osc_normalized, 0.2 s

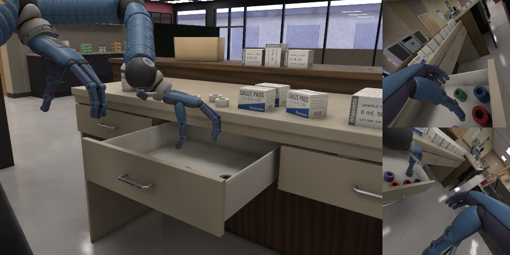R 535 32 293, 0 0 -100, 100 0 0, 116, tips 15 -27 139, 23 111 142, 6 111 142, -11 112 137. L 739 273 170, 27 -3 -96, -91 -32 -25, 85, tips 15 8 141, 23 -92 142, 6 -91 142, -10 -92 138. Camera 972 -522 432, -29 92 -26, 95 30 0

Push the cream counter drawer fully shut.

[0.001, 0.001, 0.000, 0.000, 0.000, 0.000, -1.00, 0.000, 0.000, 0.000, 0.000, 0.000, 0.000, 0.000, 0.000, 0.000, 0.000, 0.000, 0.000, -0.134, -0.089, 0.010, 0.161, 0.047, -0.167, -0.46, 0.000, 0.000, 0.000, 0.000, 0.000, 0.000, 0.000, 0.000, 0.000, 0.000, 0.000, 0.000]
